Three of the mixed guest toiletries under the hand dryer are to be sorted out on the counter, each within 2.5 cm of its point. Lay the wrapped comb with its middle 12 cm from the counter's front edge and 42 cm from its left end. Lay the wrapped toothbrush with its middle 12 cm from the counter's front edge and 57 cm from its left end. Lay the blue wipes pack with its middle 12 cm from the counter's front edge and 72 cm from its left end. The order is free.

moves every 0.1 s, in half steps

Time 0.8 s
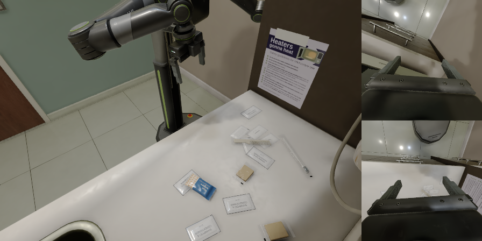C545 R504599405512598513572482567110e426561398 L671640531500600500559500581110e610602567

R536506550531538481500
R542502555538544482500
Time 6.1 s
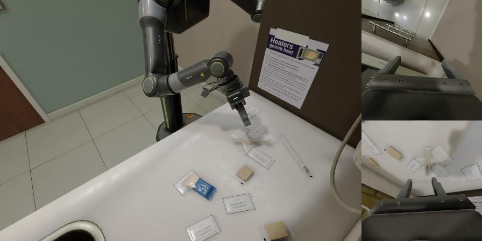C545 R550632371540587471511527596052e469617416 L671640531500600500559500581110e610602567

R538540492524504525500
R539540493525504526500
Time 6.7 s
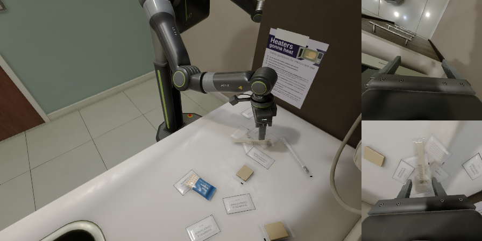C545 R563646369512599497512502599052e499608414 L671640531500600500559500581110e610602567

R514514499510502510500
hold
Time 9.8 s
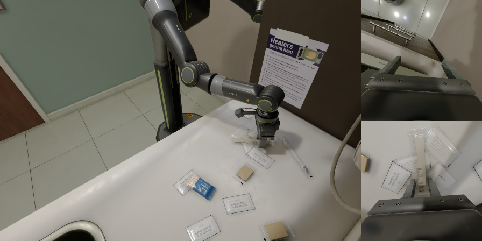C545 R565658368507600502513497599032e505606416 L671640531500600500559500581110e610602567

R496496502
R497486503
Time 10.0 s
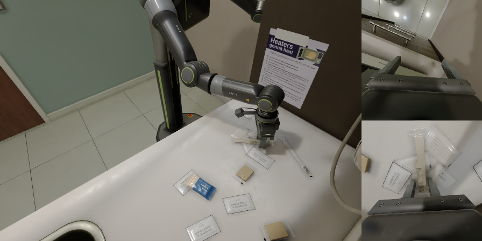C545 R565658368507600502513497599032e505606416 L671640531500600500559500581110e610602567

R499474502
R497462500
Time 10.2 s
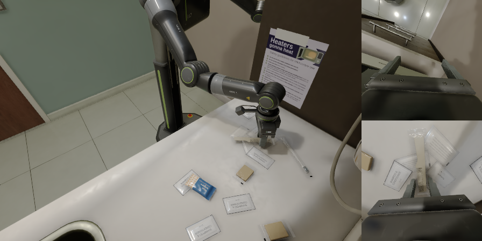C545 R565655368507600502513497599032e505605415 L671640531500600500559500581110e610602567

R496452502
R497454500
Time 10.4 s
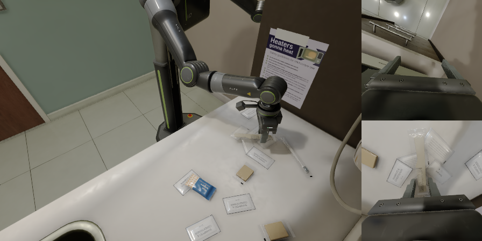C545 R565650368507600502513497599032e505605414 L671640531500600500559500581110e610602567

R497462500
R499478502
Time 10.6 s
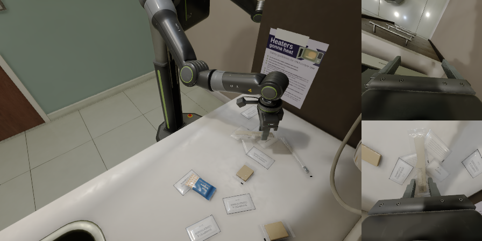C545 R565646368507600502513497599032e505604413 L671640531500600500559500581110e610602567

hold
hold
hold
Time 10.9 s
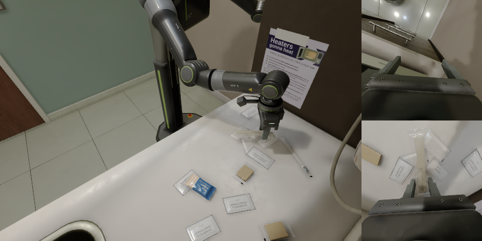C545 R565646368507600502513497599032e505603413 L671640531500600500559500581110e610602567

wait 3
R497496503
hold
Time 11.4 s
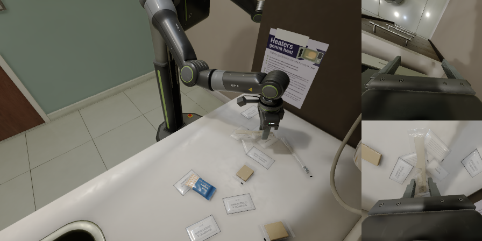C545 R565646368507600502513497599032e505603413 L671640531500600500559500581110e610602567

hold
hold
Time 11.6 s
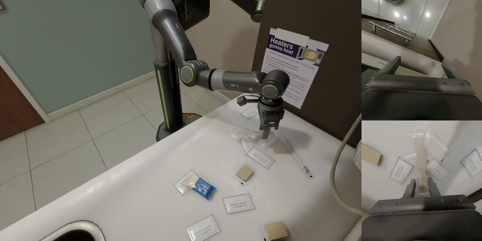C545 R565646369507600502513497599032e505604413 L671640531500600500559500581110e610602567

R472500500500508500500
R444500498500518500500
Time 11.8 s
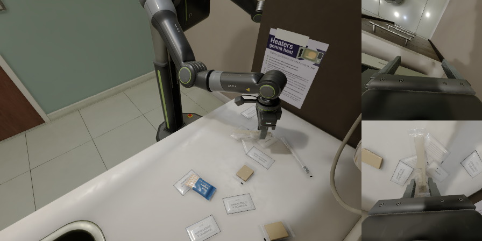C545 R562646369507600502517497598032e503605413 L672640531500600500559500581110e610602567

R419500495498526499500
R404500494497532500500
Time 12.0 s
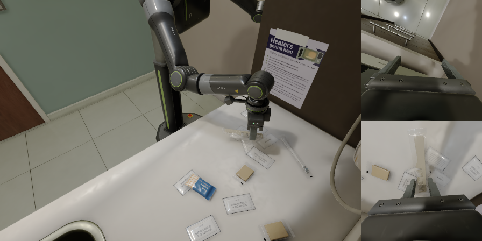C545 R552646368507600500528498596032e494608412 L671640531500600500559500581110e610602567

R399502494499534502500
R399502494500534500500
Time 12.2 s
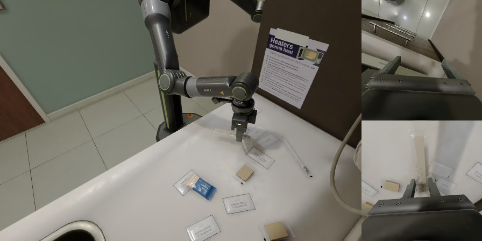C545 R541646367507600498540499592032e484611412 L671640531500600500559500581110e610602567

R399502494500534500500
R400504493500534500500
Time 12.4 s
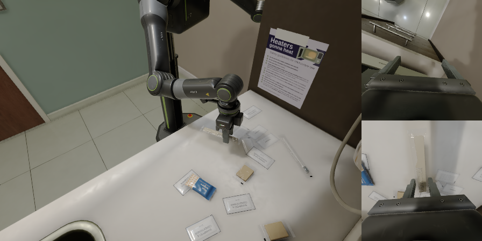C545 R530647366507600497552499585032e472611410 L671640531500600500559500581110e610602567

R401514494499532502500
R409526495497532500500
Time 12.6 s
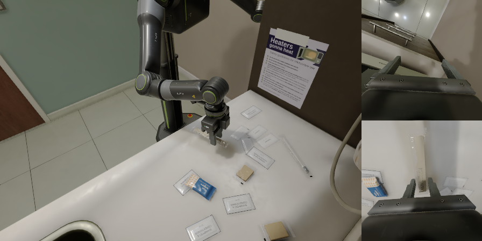C545 R520649365506600495562500578032e461611410 L671640531500600500559500581110e610602567

R433538497498526499500
R460546498500518500500
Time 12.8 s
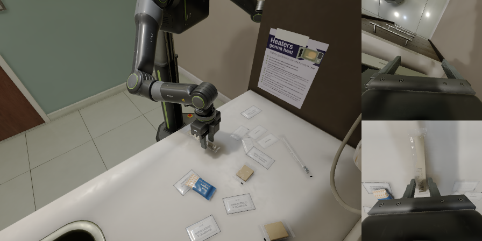C545 R513654365506600494569500572032e453611411 L671640531500600500559500581110e610602567

R483542502502510501500
R496532502500504500520
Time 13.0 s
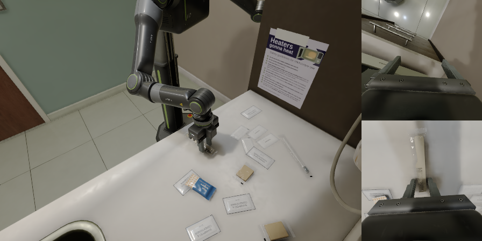C545 R512658365506600495571500570032e452612413 L671640531500600500559500581110e610602567

R499516502
R497502503
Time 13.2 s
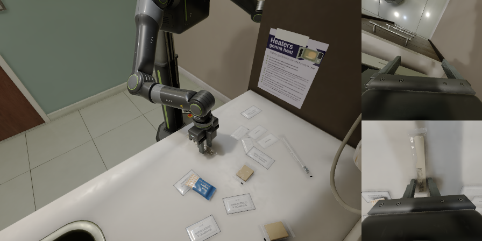C545 R512659365506600495571500570033e452613414 L671640531500600500559500581110e610602567

hold
hold
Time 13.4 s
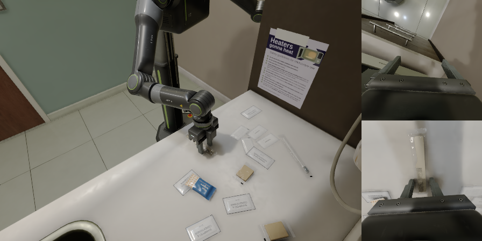C545 R512659365506600495571500570048e452613414 L671640531500600500559500581110e610602567

hold
hold
hold
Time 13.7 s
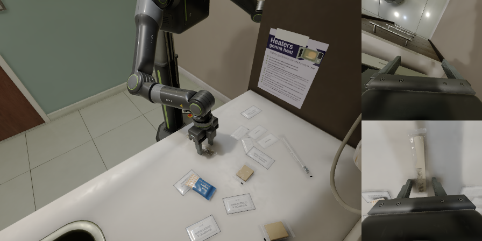C545 R512659365506600495571500570052e452613414 L671640531500600500559500581110e610602567

R504472501
R514446499498502499500
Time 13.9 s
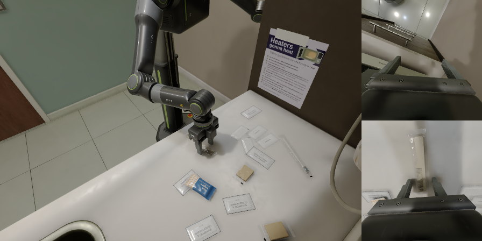C545 R513657365506600495571500570052e452612413 L671640531500600500559500581110e610602567

R545442498493510496500
R578454499488520495495
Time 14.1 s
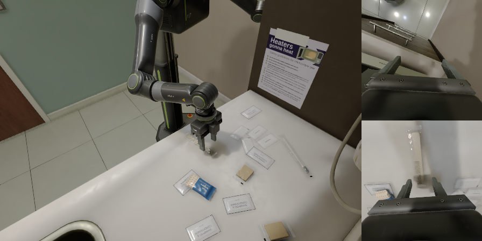C545 R517651364507599492574501568052e455611411 L671640530500600500559500581110e610602567

R601472500487524494500
R608490498488524493500
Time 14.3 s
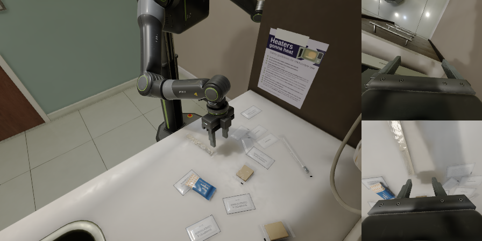C545 R528648364508599486580502561052e466613412 L671640531500600500559500581110e610602567

R606500497488522493500
R605500498487522494500
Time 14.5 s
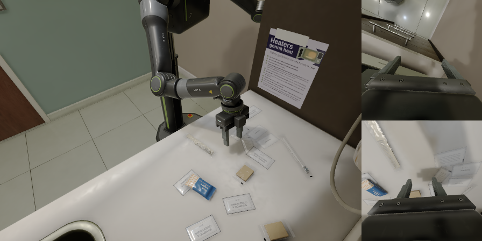C545 R540648364509598482585502553052e477615414 L671640531500600500559500581110e610602567

R605500498485524493500
R603500497486524491500
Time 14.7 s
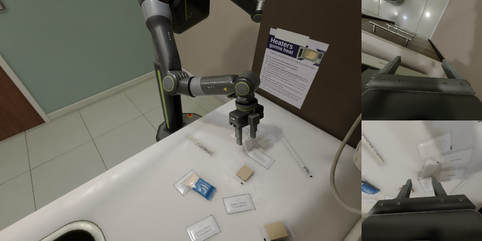C545 R552648363509597476589503545052e489615417 L671640531500600500559500581110e610602567

R603500497486522491500
R605500498485522493500
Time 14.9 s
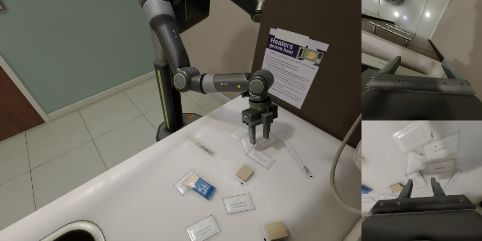C545 R564648363509595470593502537047e500613420 L671640531500600500559500581110e610602567

R603500497487524494500
R599500496488522493500
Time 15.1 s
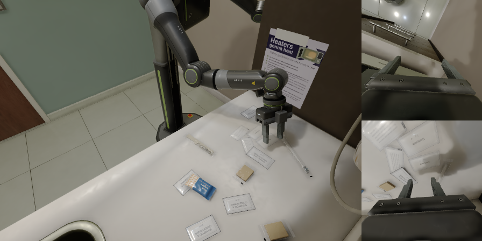C545 R576649362508593465596502528047e511609423 L671640531500600500559500581110e610602567

R581500496489518494500
R557500497492514494500
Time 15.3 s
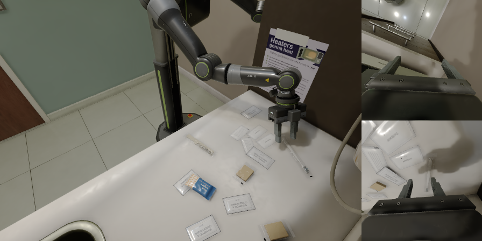C545 R586649362507592461598501521047e520603424 L672640531500600500559500581110e610602567

R527498499495508496500
R503498500
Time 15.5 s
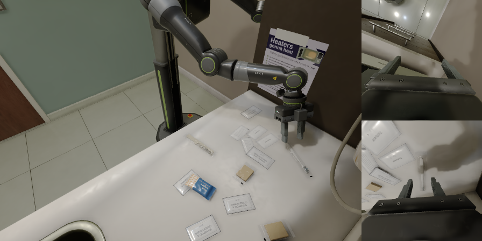C545 R590649362507591459598501518047e524600425 L672640531500600500559500581110e610602568

hold
R494500501
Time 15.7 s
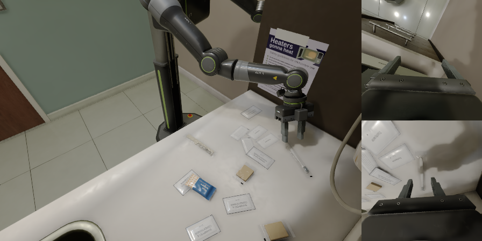C545 R590649362507591458598500518047e524600425 L671640531500600500559500581110e610602568

R497502500500500500497
R497514497501500498496
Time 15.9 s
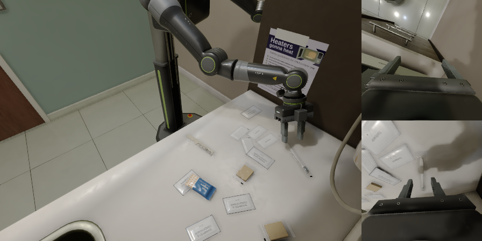C545 R590649362507591458598501518047e524599425 L671640531500600500559500581110e610602568

R498528496500502497500
R497534495
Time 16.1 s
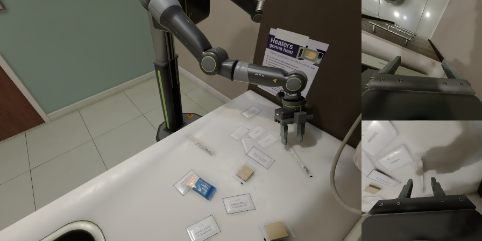C545 R590652361507591458599500517047e524599425 L671640531500600500559500581110e610602567

R498530496
R498524496500500500497
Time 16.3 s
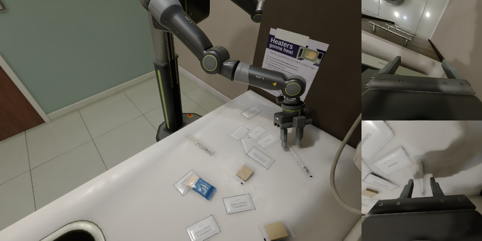C545 R590656360507591458599500517043e525597425 L671640531500600500559500581110e610602567

R497518497
R494508501500500500497
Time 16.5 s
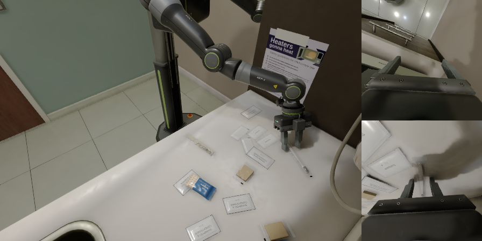C545 R591658360507591458599500517040e527595425 L671640531500600500559500581110e610602567

hold
R493502502501500498497
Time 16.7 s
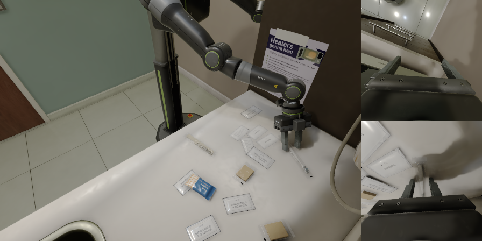C545 R591658360507590458599500517037e527595424 L671640531500600500559500581110e610602567

hold
R493502502500500500497
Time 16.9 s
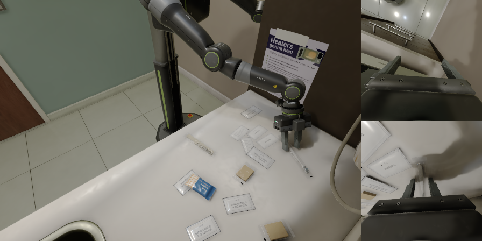C545 R591658360508591458599499517035e527595424 L671640531500600500559500581110e610602567

hold
R496502502501500498497
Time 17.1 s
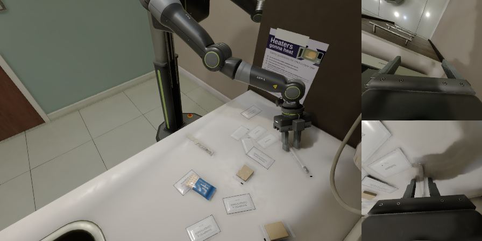C545 R590658359507590458599500517031e527595424 L671640531500600500559500581110e610602567

hold
R496502502500500500497
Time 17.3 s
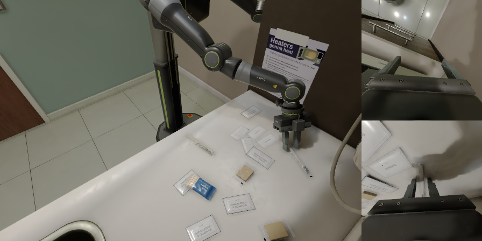C545 R590658359507591458599500516029e527595424 L671640531500600500559500581110e610602567

hold
R497502503501500498497
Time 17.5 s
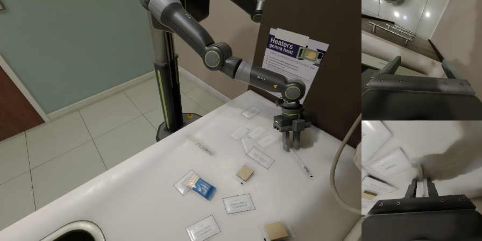C545 R590658359507591458599500516026e528594424 L671640531500600500559500581110e610602567

hold
hold
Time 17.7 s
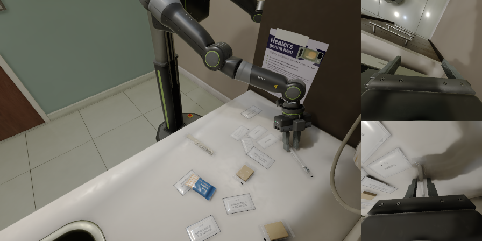C545 R591658359507591459599500516025e528594424 L671640531500600500559500581110e610602567

R495500503498500499496
R493490502498500499508
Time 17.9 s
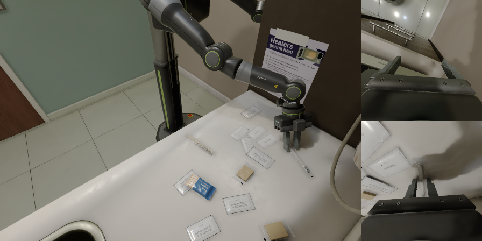C545 R591658359507591458599500516025e527595424 L671640531500600500559500581110e610602567

R493478502
R493458502
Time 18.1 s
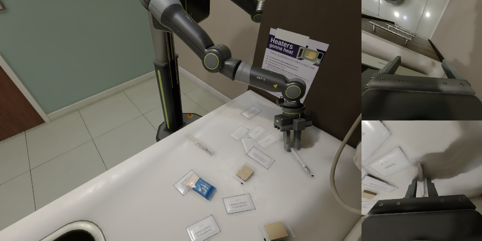C545 R591657359507590458599500516025e526596425 L672640531500600500559500581110e610602567

R493448505
R493452502
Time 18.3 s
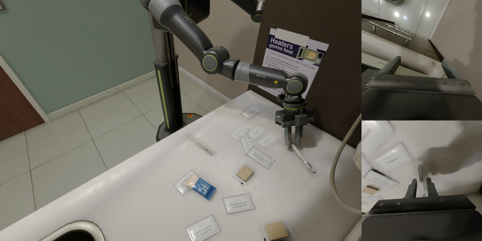C545 R590651360508590458599499516025e525598424 L671640531500600500559500581110e610602567

R494462501
R497478500
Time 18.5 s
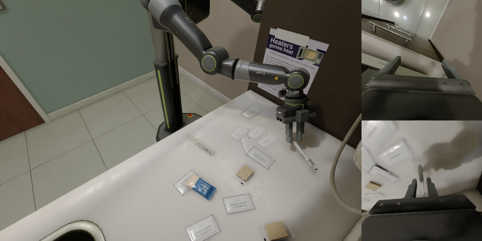C545 R590647360508590458599499516025e524598424 L671640531500600500559500581110e610602567

hold
hold
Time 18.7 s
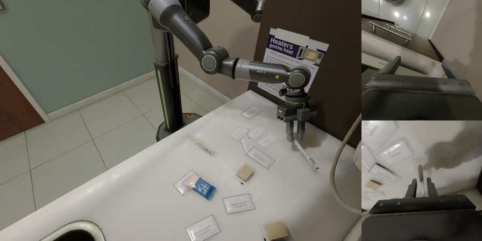C545 R590647360507590458599500516025e524597424 L671640531500600500559500581110e610602567

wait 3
R494498501
hold
hold
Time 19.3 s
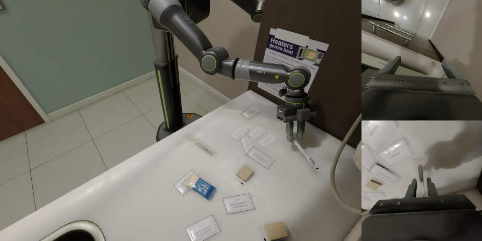C545 R590646360507590458599500516025e524598424 L671640531500600500559500581110e610602567

hold
R469496500
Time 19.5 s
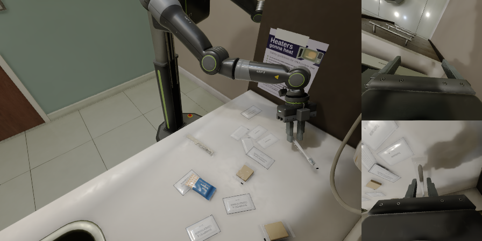C545 R590646360507590458599499516025e524598424 L671640531500600500559500581110e610602567

R439496499500502500500
R413500499502504501500
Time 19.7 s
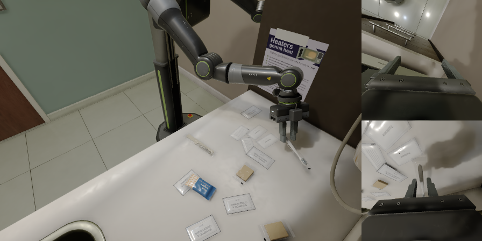C545 R582646359507590458599500516025e519603424 L672640531500600500559500581110e610602568

R399498497502504501500
R392498497500506500500
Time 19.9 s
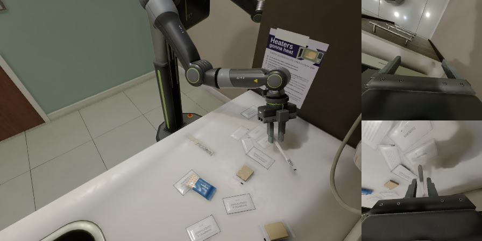C545 R571646359506591458599500514025e510610423 L671640531500600500559500581110e610602568

R393500495500506500500
R394500496502506501500
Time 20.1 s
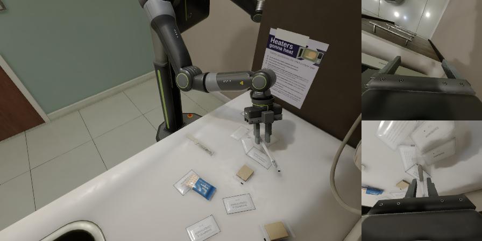C545 R559646359505591458599500512025e500615422 L671640531500600500559500581110e610602567

R394500496
R394500496500504500500
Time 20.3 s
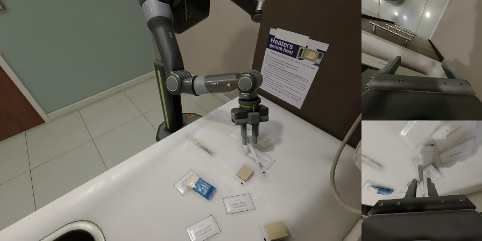C545 R548646358505591458599500510025e489617421 L671640531500600500559500581110e610602567

R394498496500506500500
R393498498500506500500
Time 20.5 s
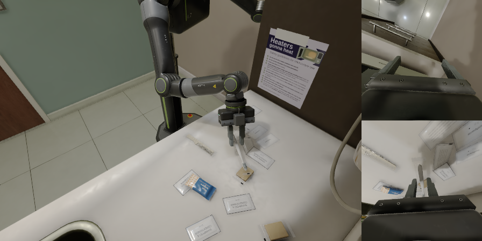C545 R536646358504591458600500508025e478619419 L671640531500600500559500581110e610602567

R394500496500504500500
R394500496502506501500
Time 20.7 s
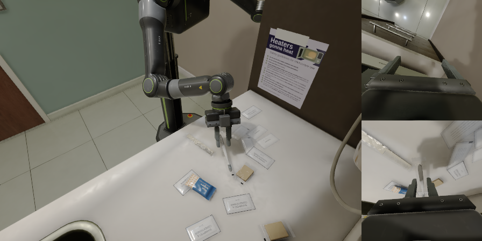C545 R525646357503591458600500507025e466618418 L671640531500600500559500581110e610602567

R396498498502506501500
R396498498500504500500
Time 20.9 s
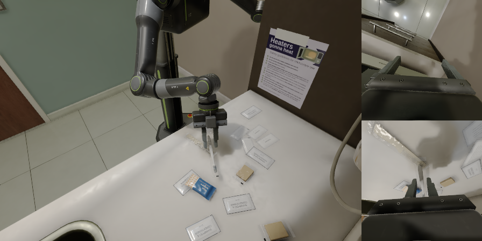C545 R513646357502591458600500505025e454615416 L671640531500600500559500581110e610602567

R394498496500504500500
R394498496500506500500
